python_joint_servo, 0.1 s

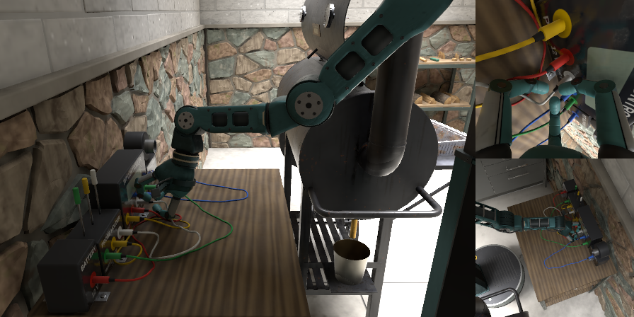R joints 22 34 50 17 -77 25, 638 -201 916, 60 -32 -73, 35 -72 60, 19, tips 0 -19 136, 14 8 136, -16 9 136. Torso joints 814. Base. Camera 493 626 1354, -8 -93 -37, -100 9 -2
arm.servo_j([0.378, 0.600, 0.877, 0.297, -1.341, 0.432])
arm.gripper.move(0.019)
arm.move_thumb(0.000, -0.019, 0.136)
arm.move_index(0.014, 0.008, 0.136)
arm.move_middle(-0.016, 0.009, 0.136)
torso.move(0.814)
base.move(0.000, 0.000, 0.000)

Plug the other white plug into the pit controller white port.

arm.servo_j([0.377, 0.597, 0.881, 0.296, -1.341, 0.434])
arm.gripper.move(0.021)
arm.move_thumb(0.000, -0.020, 0.136)
arm.move_index(0.017, 0.009, 0.137)
arm.move_middle(-0.015, 0.009, 0.137)
